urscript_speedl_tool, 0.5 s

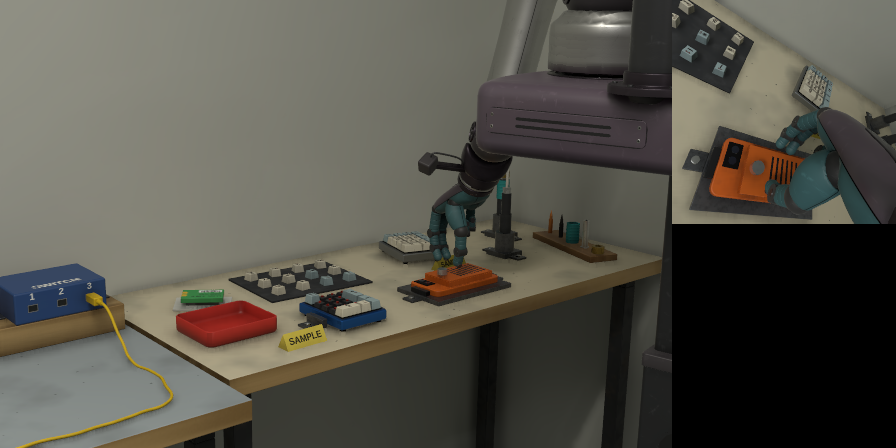R 191 433 1559, 2 100 -6, -37 6 93, 39, tips 15 21 124, 23 76 125, 6 76 125, -10 40 65, -21 39 58. Base. Camera 1311, 0 24 97, 100 0 0

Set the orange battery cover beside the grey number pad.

speedl(in_tool([0.011, -0.009, 0.000, -0.04, 0.09, 1.84]), a=5)
rq_move(184)
set_thumb([0.001, 0.012, -0.001])
set_index([-0.001, -0.018, 0.000])
set_middle([0.000, -0.016, 0.000])
set_ring([0.000, 0.000, 0.001])
set_little([0.000, 0.000, 0.001])
set_base([0.000, 0.000, 0.000])
